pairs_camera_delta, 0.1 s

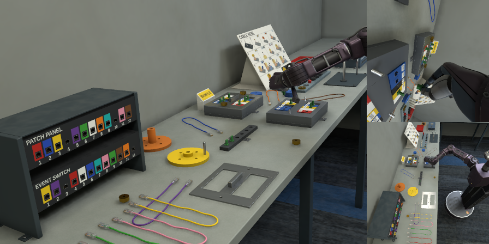R 375 -122 1586, 48 17 86, -86 -9 50, 0, tips 13 33 104, 14 45 105, 5 37 55, -8 36 48, -18 35 44. Base. Camera 529, -8 -95 -32

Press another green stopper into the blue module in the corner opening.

position x=+0 y=+0 z=+0 thumb thumb_x=+1 thumb_y=+7 thumb_z=-2 index index_x=+1 index_y=-8 index_z=-3 middle middle_x=+0 middle_y=+0 middle_z=+1 ring ring_x=+0 ring_y=+0 ring_z=+0 little little_x=+0 little_y=+0 little_z=+0 | base forward=+9 left=+29 turn_left=-1.9
